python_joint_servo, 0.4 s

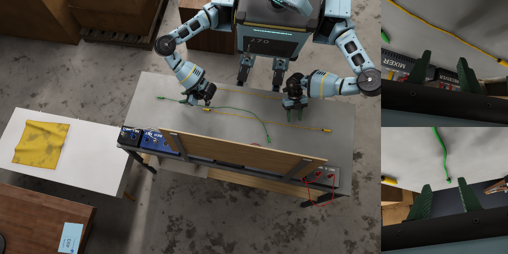R joints 111 47 -130 115 60 -104 -16, 385 -412 55, 0 -76 -65, 100 0 -1, 44. L joints 112 35 -127 136 38 -88 -46, 399 199 70, 56 22 -80, -37 93 0, 44. Torso joints 474. Base. Camera 1022 -37 1441, -32 -19 -93, -24 96 -11
right.servo_j([1.929, 0.826, -2.262, 2.009, 1.054, -1.810, -0.274])
right.gripper.move(0.044)
left.servo_j([1.956, 0.608, -2.210, 2.367, 0.660, -1.543, -0.805])
left.gripper.move(0.044)
torso.move(0.474)
base.move(0.000, 0.000, 0.000)

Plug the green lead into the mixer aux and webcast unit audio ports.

right.servo_j([1.929, 0.824, -2.262, 2.010, 1.055, -1.812, -0.272])
left.servo_j([1.956, 0.611, -2.211, 2.368, 0.659, -1.542, -0.806])
base.move(0.000, -0.061, 0.007)
